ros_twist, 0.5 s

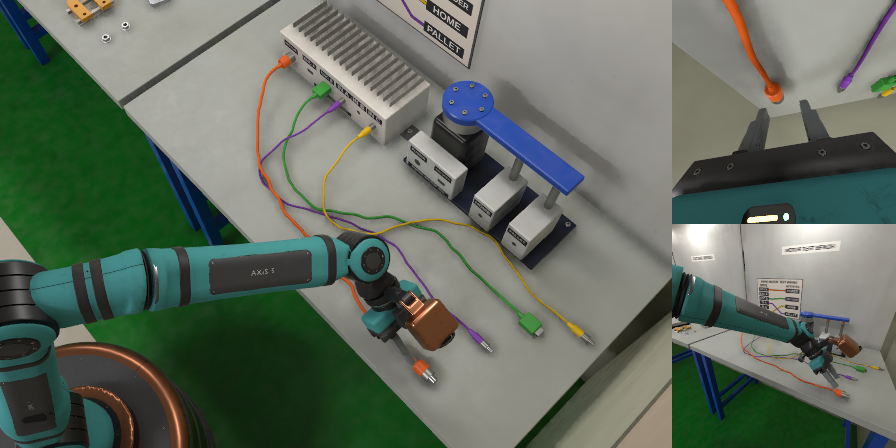R 738 -374 59, 8 -70 -71, 99 11 0, 44. Camera 430 -598 1261, 25 39 -89, 80 -59 -3

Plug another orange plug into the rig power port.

twist: {linear: {x: -0.011, y: -0.032, z: -0.067}, angular: {x: 0.00, y: 0.00, z: 0.00}}
gripper: {position: 0.044}
